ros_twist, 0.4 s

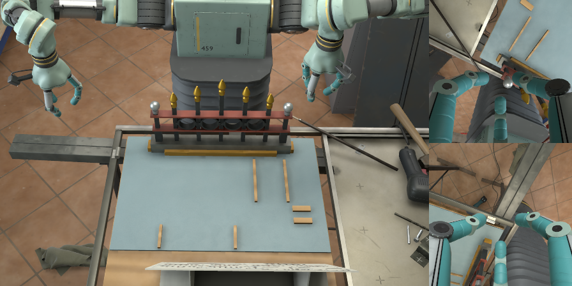R 377 -422 246, 0 0 -100, -99 10 0, 46, tips 0 -31 147, 27 16 147, -27 16 147. L 378 246 322, -1 -2 -100, 88 -47 0, 38, tips 0 27 146, 23 -14 146, -24 -14 146. Base. Camera 1276 20 1186, -64 -2 -77, -4 100 0

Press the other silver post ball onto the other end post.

right_twist: {linear: {x: 0.000, y: 0.000, z: 0.000}, angular: {x: 0.00, y: 0.00, z: 0.00}}
right_gripper: {position: 0.046}
right_thumb: {thumb_x: 0.000, thumb_y: 0.000, thumb_z: 0.000}
right_index: {index_x: 0.000, index_y: 0.000, index_z: 0.000}
right_middle: {middle_x: 0.000, middle_y: 0.000, middle_z: 0.000}
left_twist: {linear: {x: 0.000, y: 0.000, z: 0.000}, angular: {x: 0.00, y: 0.00, z: 0.00}}
left_gripper: {position: 0.039}
left_thumb: {thumb_x: 0.000, thumb_y: 0.000, thumb_z: 0.000}
left_index: {index_x: 0.000, index_y: 0.000, index_z: 0.000}
left_middle: {middle_x: 0.000, middle_y: 0.000, middle_z: 0.000}
cmd_vel: {linear: {x: 0.000, y: 0.000}, angular: {z: 0.000}}
